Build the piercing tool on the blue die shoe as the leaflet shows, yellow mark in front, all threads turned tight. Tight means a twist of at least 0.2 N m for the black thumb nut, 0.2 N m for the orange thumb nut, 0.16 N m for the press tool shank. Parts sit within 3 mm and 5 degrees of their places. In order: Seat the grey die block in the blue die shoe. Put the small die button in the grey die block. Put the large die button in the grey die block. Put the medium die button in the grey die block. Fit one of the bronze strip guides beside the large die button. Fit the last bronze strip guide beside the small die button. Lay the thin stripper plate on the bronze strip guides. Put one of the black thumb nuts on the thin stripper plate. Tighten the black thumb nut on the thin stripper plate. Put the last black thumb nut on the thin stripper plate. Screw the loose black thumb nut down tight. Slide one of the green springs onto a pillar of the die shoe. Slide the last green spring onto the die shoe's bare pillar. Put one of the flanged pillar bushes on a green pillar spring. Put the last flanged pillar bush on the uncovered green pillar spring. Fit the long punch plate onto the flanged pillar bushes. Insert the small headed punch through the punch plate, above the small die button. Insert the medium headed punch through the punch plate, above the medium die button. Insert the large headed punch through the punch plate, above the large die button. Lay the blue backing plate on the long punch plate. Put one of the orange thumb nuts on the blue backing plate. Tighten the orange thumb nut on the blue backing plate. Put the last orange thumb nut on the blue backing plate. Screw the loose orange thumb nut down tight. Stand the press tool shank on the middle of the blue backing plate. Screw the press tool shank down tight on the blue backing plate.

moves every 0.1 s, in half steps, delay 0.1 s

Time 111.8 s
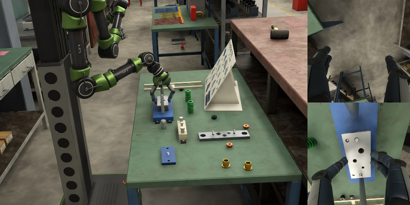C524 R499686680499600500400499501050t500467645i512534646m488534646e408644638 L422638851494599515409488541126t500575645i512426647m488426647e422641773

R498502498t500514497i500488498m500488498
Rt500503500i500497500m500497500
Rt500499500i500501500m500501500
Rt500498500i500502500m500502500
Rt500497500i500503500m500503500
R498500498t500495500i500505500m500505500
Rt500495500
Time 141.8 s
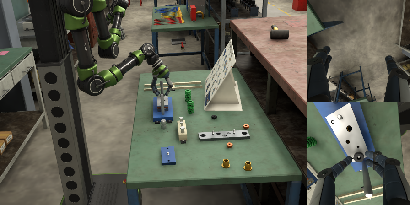C524 R499681692501600500405501532031t500475646i512523647m488523647e416644644 L422638851494599515409488541126t500575645i512426647m488426647e422641773

R498480496500504502500
R500460492500502502500t500497500i500503500m500503500
R514442474500490500500
R535440459500478500500
R574452473500476500500
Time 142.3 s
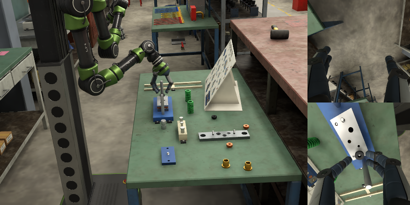C524 R500676690500600500405500532035t500474646i512525647m488525647e417644645 L422638851494599515409488541126t500575645i512426647m488426647e422641773

R606470502500482500500
R621486534500486500500
R615496550500490500500
R589504548500492498500
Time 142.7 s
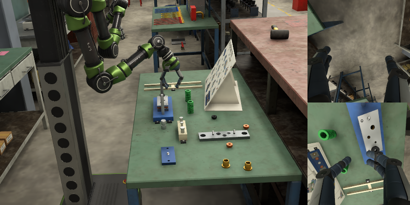C524 R512670688500600500402500521037t500473646i512526647m488526647e428642651 L421638851494599515409488541126t500575645i512426647m488426647e421641773

R559508539502492498500
R530508521
hold
hold
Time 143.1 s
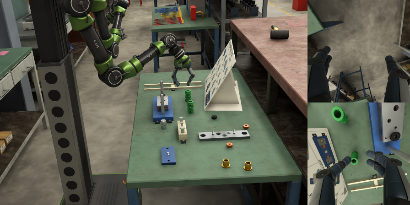C524 R528671697500600500401500515037t500473646i512526647m488526647e439639657 L422638851494599515409488541126t500575645i512426647m488426647e421641773

hold
hold
B500499500
B502493500
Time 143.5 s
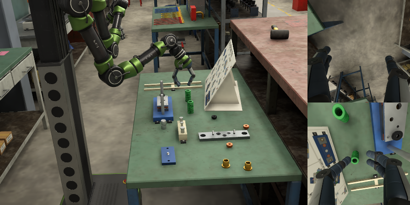C524 R528671697500600500401500515037t500473646i512526647m488526647e439639657 L422638851494599515409488541126t500575645i512426647m488426647e421641773

B505480500
B509466500
B512455500
B514447500
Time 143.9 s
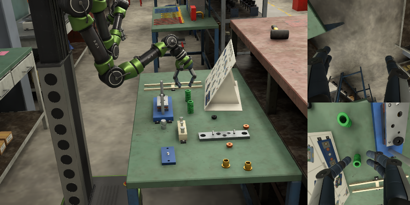C524 R530671690500600500401500515037t500473646i512526647m488526647e441639648 L423639844494599514409489541126t500575645i512426647m488426647e423641765

B515443500
B515444500
B513450500
B511458500
